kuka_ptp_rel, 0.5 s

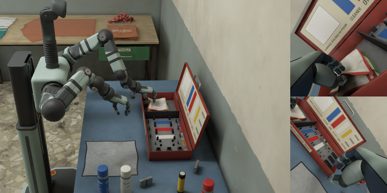R joints 158 69 63 137 79 -6 -27, 404 -267 231, 9 1 -100, 99 9 9, 23, tips 12 21 105, 17 57 105, 3 57 105, -11 57 102. L joints 128 -3 29 107 42 33 22, 588 104 58, 35 4 -94, -93 -13 -35, 13, tips 12 -26 105, 18 -50 106, 3 -52 106, -11 -52 102. Torso joints 661. Base. Camera 382 -1614 1132, 8 85 -52, 100 -8 3

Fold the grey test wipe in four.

R: GRIP(22.7)
L: GRIP(22.7)
L: SET_index({index_x -0.2, index_y 0.9, index_z -0.6})
L: SET_middle({middle_x -0.1, middle_y -1.5, middle_z -0.6})
L: SET_ring({ring_x -0.1, ring_y -3.4, ring_z -0.1})
